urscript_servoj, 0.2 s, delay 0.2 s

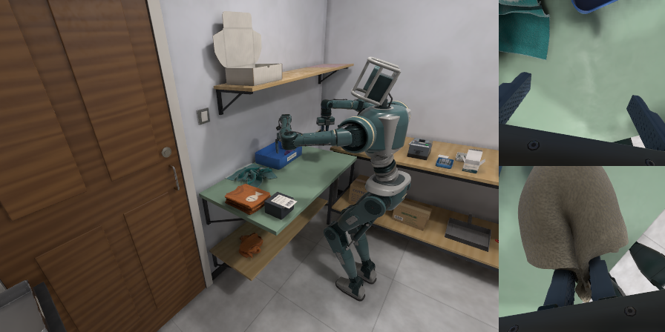R joints 90 32 -81 107 92 -98 111, 420 -92 228, 1 1 -100, -59 -81 -1, 16. L joints 82 40 -78 89 84 -97 23, 510 205 181, -1 0 -100, -43 -90 0, 110. Torso joints 390. Base. Camera -505 1336 806, 70 -56 -43, -65 -76 -7
servoj([1.5699, 0.5533, -1.4056, 1.8661, 1.6089, -1.7169, 1.9431]) # right
rq_move(218) # right
servoj([1.4362, 0.7000, -1.3656, 1.5614, 1.4688, -1.6948, 0.4036]) # left
rq_move(0) # left
set_torso([0.390])
set_base([0.000, 0.000, 0.0000])

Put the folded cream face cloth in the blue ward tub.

servoj([1.5704, 0.5516, -1.4058, 1.8684, 1.6082, -1.7172, 1.9393]) # right
rq_move(234) # right
servoj([1.4360, 0.7019, -1.3650, 1.5635, 1.4691, -1.6944, 0.4038]) # left
set_base([-0.001, 0.061, 0.0520])
